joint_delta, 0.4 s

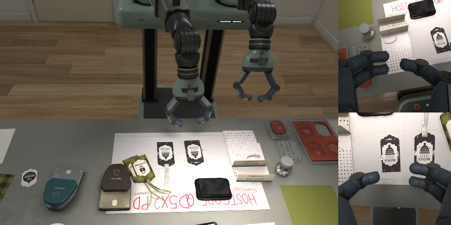R joints -11 85 82 0 -63 99, 631 -56 88, 37 7 -93, 4 -100 -6, 43, tips 0 -31 130, 12 29 131, -12 29 131. L joints -4 90 3 0 -55 79, 611 130 162, 57 -4 -82, -23 -97 -11, 15, tips 0 17 130, 12 -16 131, -12 -16 131. Torso joints 590. Camera 1225 -173 703, -72 6 -69, 5 100 4

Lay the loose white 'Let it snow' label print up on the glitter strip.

R516515423502556497501t500499500i500500500m500500500 L500500500500500500499t500500500i500500500m500500500
